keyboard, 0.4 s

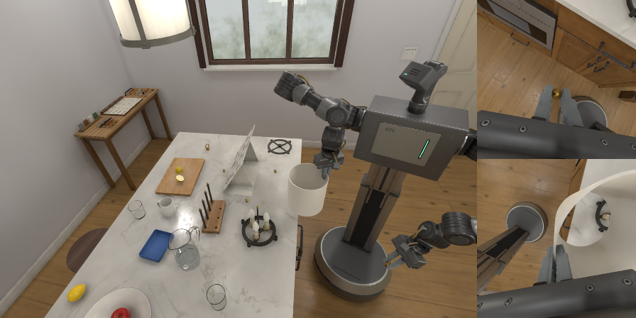R 314 762 756, 0 100 0, -98 0 -19, 3. L 507 967 457, -48 88 -3, -8 0 100, 16. Base. Camera 1153, -6 64 77, 100 9 0

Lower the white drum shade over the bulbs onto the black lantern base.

R> x3 L> x16 B 116 -10 -10.5
